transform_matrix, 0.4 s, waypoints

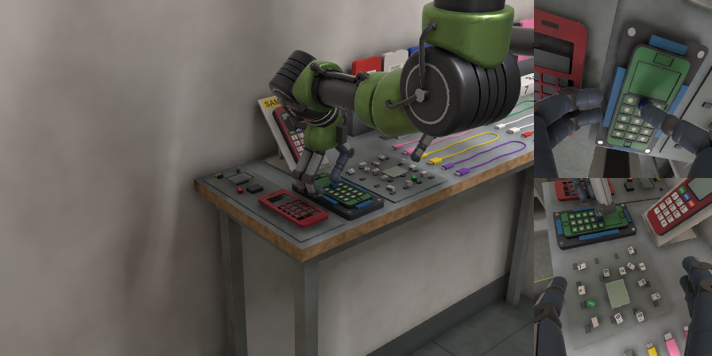R 413 -77 82, 31 65 -69, 95 -27 18, 126, tips 0 -75 146, 12 74 147, -12 74 147. L 419 104 21, 1 -2 -100, 17 -99 2, 37, tips 0 26 126, 12 -28 131, -12 -28 131. Base. Camera -349 811 534, 72 -54 -42, -61 -79 -3
right matrix: 0.071 0.947 0.314 0.413 0.713 -0.268 0.648 -0.077 0.698 0.178 -0.694 0.082; gripper: 0.126; thumb: 0.000 -0.075 0.146; index: 0.012 0.074 0.147; middle: -0.012 0.074 0.147
left matrix: 0.986 0.167 0.012 0.419 0.167 -0.986 -0.015 0.104 0.009 0.017 -1.000 0.021; gripper: 0.037; thumb: 0.000 0.026 0.126; index: 0.012 -0.028 0.131; middle: -0.012 -0.028 0.131
base: 0.000 0.000 0.000

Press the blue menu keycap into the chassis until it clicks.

right matrix: 0.072 0.947 0.313 0.414 0.714 -0.268 0.647 -0.076 0.697 0.177 -0.695 0.083
left matrix: 0.986 0.168 0.001 0.416 0.168 -0.986 0.003 0.106 0.001 -0.003 -1.000 0.025; gripper: 0.044; thumb: 0.000 0.033 0.133
